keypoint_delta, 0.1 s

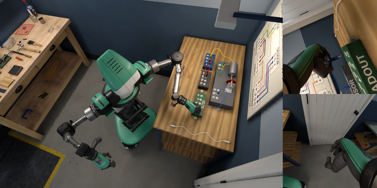R -313 1116 173, 25 94 24, 63 3 -78, 10, tips 18 29 107, 17 65 108, 6 44 74, -10 40 66, -22 39 59. L 325 1240 557, 93 33 18, -19 2 98, 0, tips 17 -38 106, 20 -53 108, 6 -45 63, -11 -43 56, -22 -41 51. Base. Camera 1347, -10 86 50, 99 11 0

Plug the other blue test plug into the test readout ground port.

R500500500503500496497500503t500500501i500500500m500500500r500500499l501500500 L500512500508479497507478497t501495498i500505497r500500500l501500500 B500500500
